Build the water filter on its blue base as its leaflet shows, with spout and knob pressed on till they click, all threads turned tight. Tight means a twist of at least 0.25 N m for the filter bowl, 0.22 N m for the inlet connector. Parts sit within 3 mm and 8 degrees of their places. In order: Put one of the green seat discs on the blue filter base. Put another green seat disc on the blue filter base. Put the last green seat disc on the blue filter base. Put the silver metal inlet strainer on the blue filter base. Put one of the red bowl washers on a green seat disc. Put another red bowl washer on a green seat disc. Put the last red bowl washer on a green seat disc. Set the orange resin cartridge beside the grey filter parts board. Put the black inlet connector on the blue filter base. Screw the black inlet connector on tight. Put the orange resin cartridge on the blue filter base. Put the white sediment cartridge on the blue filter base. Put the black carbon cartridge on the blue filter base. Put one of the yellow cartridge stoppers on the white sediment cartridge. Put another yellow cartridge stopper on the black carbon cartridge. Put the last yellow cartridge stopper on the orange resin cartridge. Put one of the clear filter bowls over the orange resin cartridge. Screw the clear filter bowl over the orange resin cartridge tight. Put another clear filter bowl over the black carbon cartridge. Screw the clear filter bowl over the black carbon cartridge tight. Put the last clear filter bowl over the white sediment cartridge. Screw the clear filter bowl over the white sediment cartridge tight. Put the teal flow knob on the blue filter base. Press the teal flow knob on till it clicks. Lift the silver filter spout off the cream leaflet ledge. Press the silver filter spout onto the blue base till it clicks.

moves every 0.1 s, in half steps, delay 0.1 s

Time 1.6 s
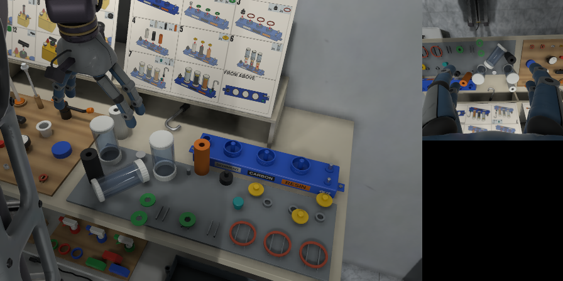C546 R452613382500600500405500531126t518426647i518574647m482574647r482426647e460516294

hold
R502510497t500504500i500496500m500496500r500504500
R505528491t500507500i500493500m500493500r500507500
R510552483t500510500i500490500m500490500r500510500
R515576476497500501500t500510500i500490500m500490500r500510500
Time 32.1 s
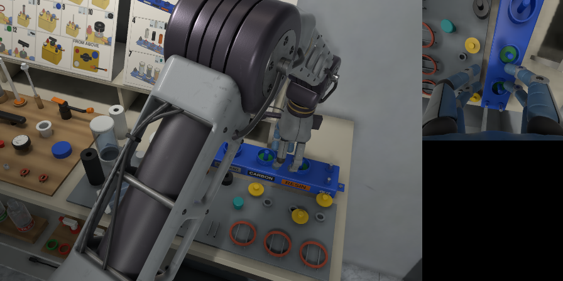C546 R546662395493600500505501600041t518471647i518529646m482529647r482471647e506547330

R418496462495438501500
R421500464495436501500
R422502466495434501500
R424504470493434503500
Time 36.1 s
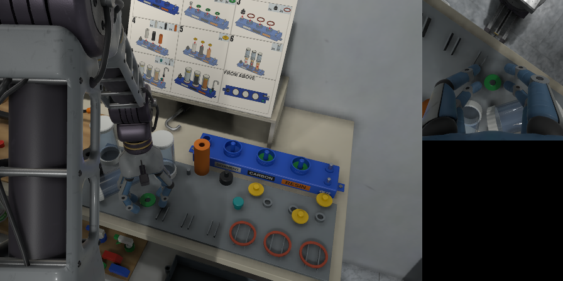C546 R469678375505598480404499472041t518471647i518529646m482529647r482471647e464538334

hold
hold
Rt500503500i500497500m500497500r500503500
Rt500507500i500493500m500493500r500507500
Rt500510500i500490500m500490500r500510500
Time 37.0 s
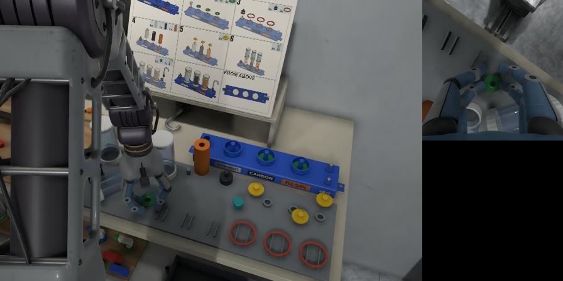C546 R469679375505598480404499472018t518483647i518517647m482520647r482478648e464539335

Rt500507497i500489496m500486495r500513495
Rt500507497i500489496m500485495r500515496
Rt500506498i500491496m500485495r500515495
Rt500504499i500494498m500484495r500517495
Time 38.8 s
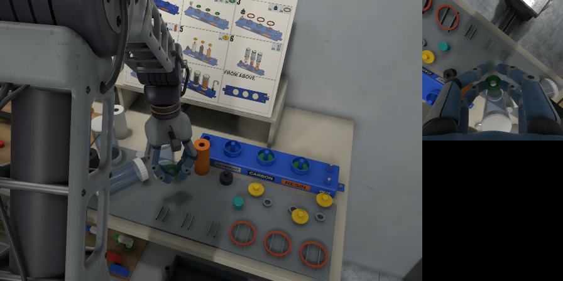C546 R486655381506598481406499467013t518485647i518515647m482519648r482482648e472531324

R588474568501488498500m500486495r500513494
R588490575499488497500m500485495
R586504578499490497500m500485494r500514494
R577526573499492497500m500484494r500515494
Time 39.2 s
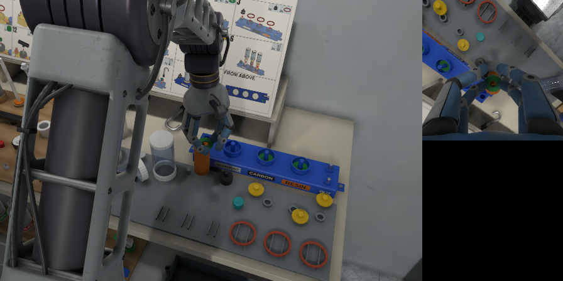C546 R509649398508598481409499458013t518485647i518515647m482519648r482482647e483540334

R564552560m500483494
R545564542501498498500m500482493r500516493
R521558520501498498500r500517493
R506538506m500481492
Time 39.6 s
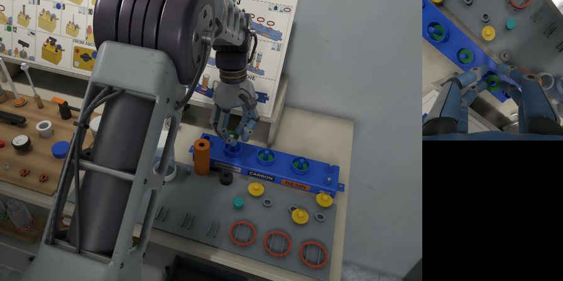C546 R521660409509598481410500456013t518485647i518515647m482519648r482482647e489553344

R499518502m500480492r500518493
Rm500479491r500519492
hold
Rm500478491r500520492
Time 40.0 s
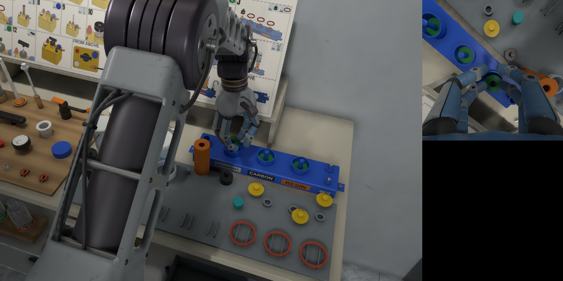C546 R521663409510598481411500455013t518485647i518515647m482519648r482482647e489554344

R502500501503500502500t500497500i500504500m500481491r500517492
R504500500507500504500
R504502500507500504500t500497500i500503500m500481490
R500504500m500481491
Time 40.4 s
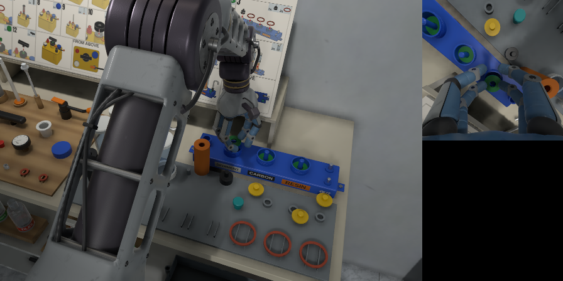C546 R522663409508598484411500455019t518483647i518518647m482518647r482480647e490553343

R500506500
R500510500r500519492
R500512500r500519491
R500512500r500520491
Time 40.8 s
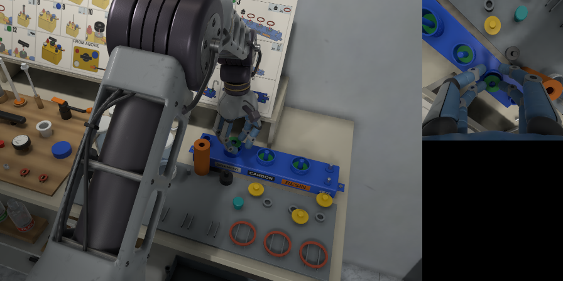C546 R522665409507599485411500455020t518482647i518518647m482519646r482480647e490553344

R500514500
R500514500
R500510500
R500510500r500520492
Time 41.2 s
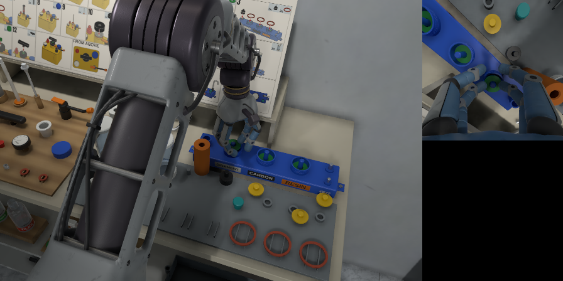C546 R522667409507599485411500455020t518482647i518518647m482519646r482481646e491554344

R500506500
Rm500480492
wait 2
Rt500497500i500503500m500483493r500518492
Rt500494500i500507500m500487494r500514493
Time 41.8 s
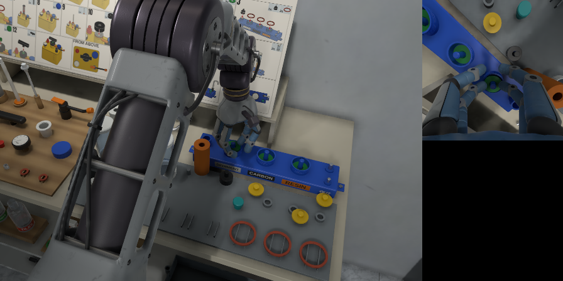C546 R522669409507599485411500455021t518481647i518518647m482519646r482481646e491555345

Rt500491500i500510500m500492495r500509494
Rt500492500m500494495r500506495
Rm500495496r500504496
Rm500496497r500503498
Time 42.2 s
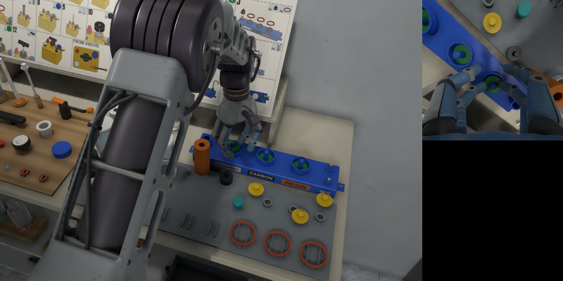C546 R522668409507599485411500455040t518471647i518528647m482520644r482480644e491555345

Rm500498498r500501499
Rm500500499r500499500
Rm500501501r500498501
Rm500503502r500497502
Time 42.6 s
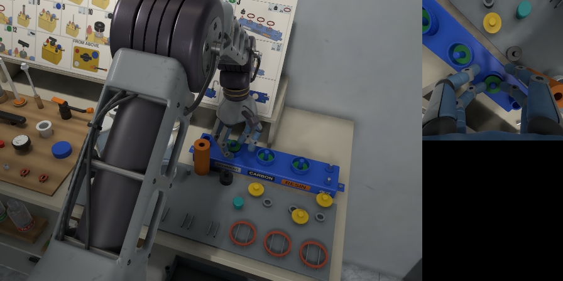C546 R522668409507599485411500455041t518471647i518529647m482520643r482480643e491555345

Rm500507503r500493503
R500498500m500507502r500493502
hold
hold
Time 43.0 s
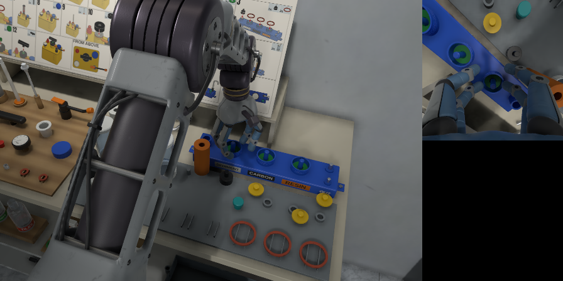C546 R522668409507599485411500455041t518471647i518529647m482527646r482473646e491555345

hold
hold
hold
hold
R500498500
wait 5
R499492502
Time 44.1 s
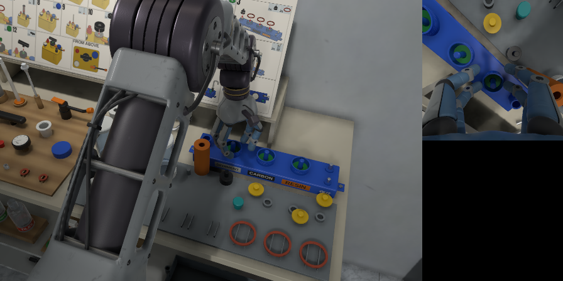C546 R522668409507599485411500455041t518471647i518529647m482528646r482472646e491555344

R498476503
R492456505501508498500
R481434505503520499500
R465428507504534500500
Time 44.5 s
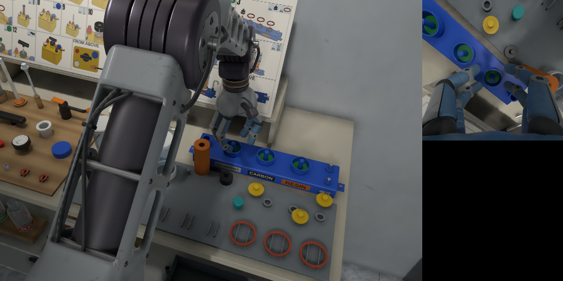C546 R521661410507599485409501459041t518471647i518529647m482528646r482472646e490552343

R447448505506552501500
R437470504506566501500
R436478501505572503500
R439484500503574502500
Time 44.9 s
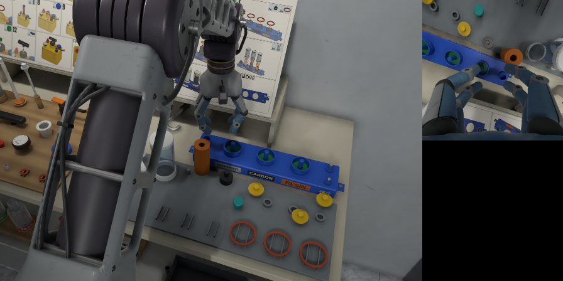C546 R509651411501599489400501500041t518471647i518529647m482528646r482472646e485546339

R443484501502574504500
R445484502500576504500
R450482502500578504500
R447484503498576503500
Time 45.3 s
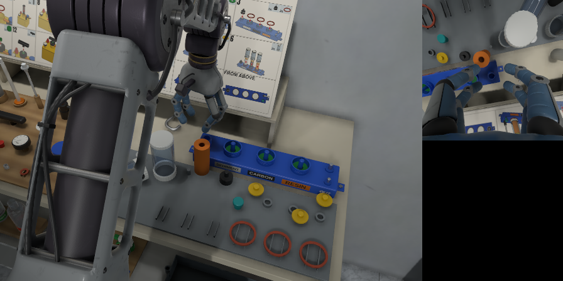C546 R496647412493599492416499555041t518471647i518529647m482528646r482472646e480542336

R448484501495576504500
R448484501494576506500
R448484501494576506500
R447486503491576506500
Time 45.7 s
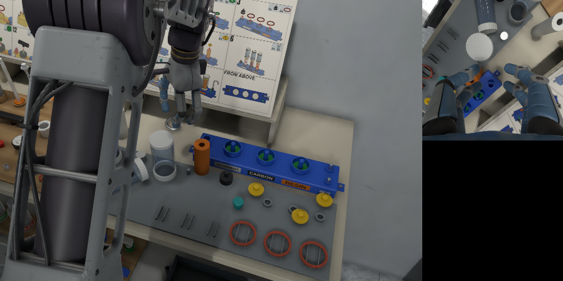C546 R484643413486599495460499592041t518471647i518529647m482528646r482472646e477539334

R447484503491576506500
R443490501490574505500
R442504499489572507500
R445534502489566507500
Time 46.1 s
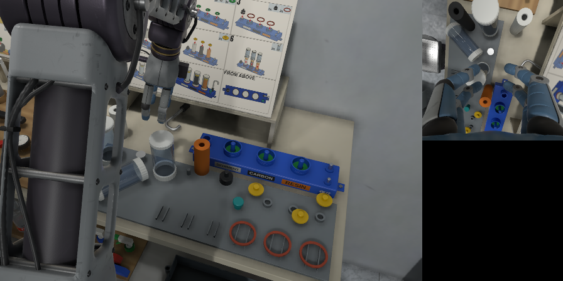C546 R470642413479598498522507597041t518471647i518529647m482528646r482472646e472537332

R455570501490554505500
R465596500491542504500
R471602498493532503500
R475592499495524504500
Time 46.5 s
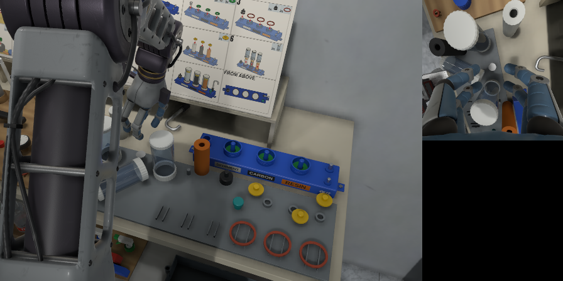C546 R462657414476597499551514585041t518471647i518529647m482528646r482472646e470541337

R482570498498514503500
R488546500500506500500
R494520499
hold
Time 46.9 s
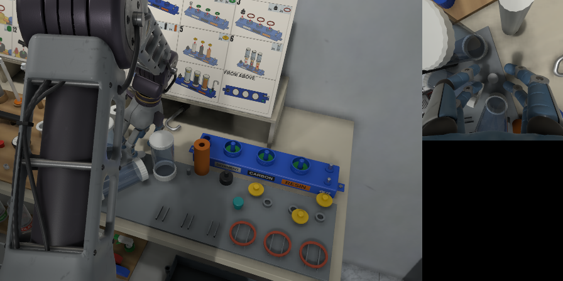C546 R459671413474597499559516579041t518471647i518529647m482528646r482472646e469548344

R500498500
hold
R499504502t500503500i500497500m500498501r500502501
R498514503501500503500t500504499i500495499m500496499r500504499
R495522504t500501500i500499500m500500501r500500501
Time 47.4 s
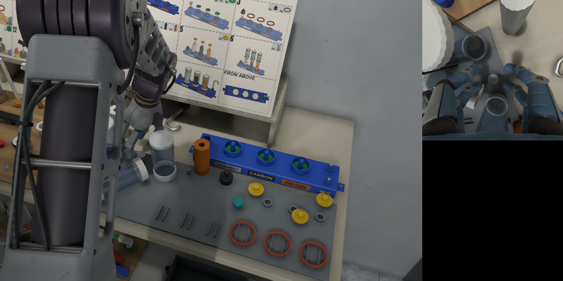C546 R458672414474597500559516579039t518472647i518527647m482528647r482472647e469549344

R493526503t500501500i500499500m500499500r500501500
R493522500
hold
hold
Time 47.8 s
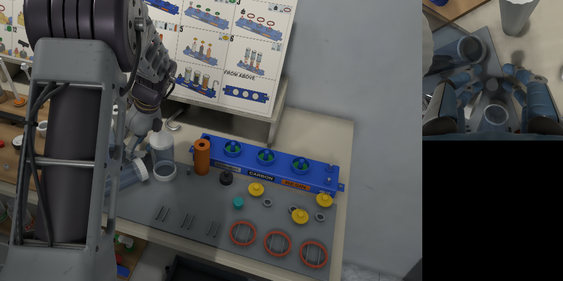C546 R457676414473596500558516579036t518474647i518526646m482526647r482474647e468551346

hold
Rt500501500i500499500m500499500r500501500
Rt500505500i500496500m500495500r500505500
Rt500508500i500492500m500492500r500508500
Rt500507500i500490500m500490500r500510500
Rt500505500i500495500m500495500r500505500
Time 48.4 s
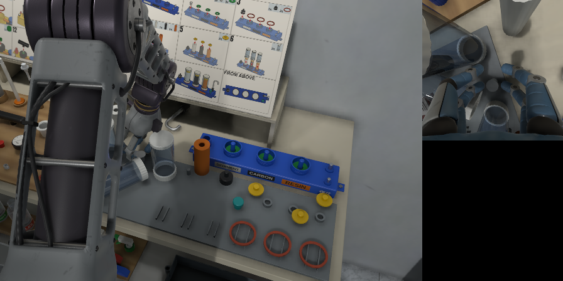C546 R457676414473596500559516579024t518480647i518521646m482521647r482479647e468551346

Rt500504500i500495500m500499500r500501500
Rt500503499i500497499m500495498r500505498
R500502500t500503498i500495498m500493497r500508497
Rt500504498i500494498m500490497r500510497
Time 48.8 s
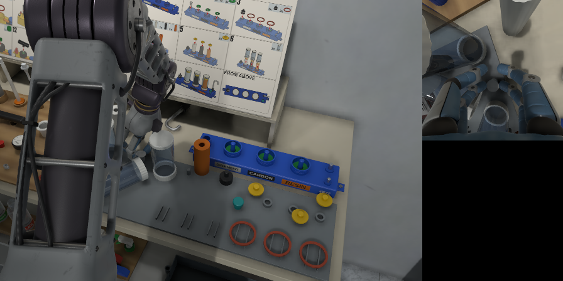C546 R457676414473596500559516579013t518485646i518515646m482519647r482481647e468551346

Rm500491498
Rt500502500r500508498
Ri500499500
R500498500
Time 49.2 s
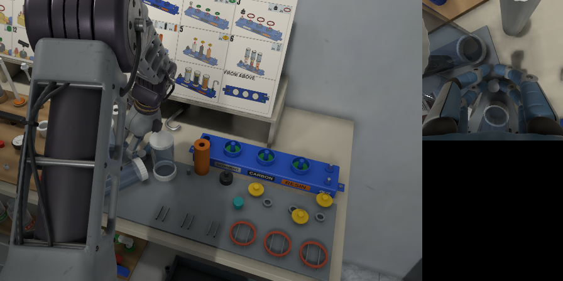C546 R457677414473596500559516579005t518488645i518510644m482517647r482483647e468551346

R503486499
R504468500
R506442501500502500500
R509422501500504500500
